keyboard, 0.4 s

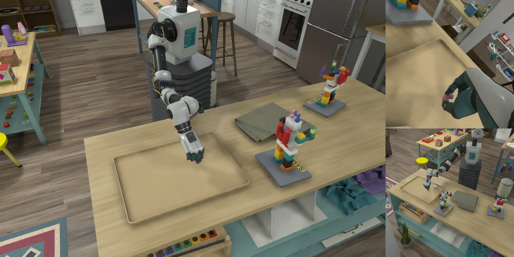R 9 796 803, 0 100 0, 58 0 -82, 3, tips 15 32 124, 17 57 126, 6 45 64, -10 42 56, -22 42 51. Base. Camera 833, 0 62 79, 100 1 0

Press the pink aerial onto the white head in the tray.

> a12 r49 w44 k1 q6 l1 x3 thumb 1 0 0 ring 0 1 0
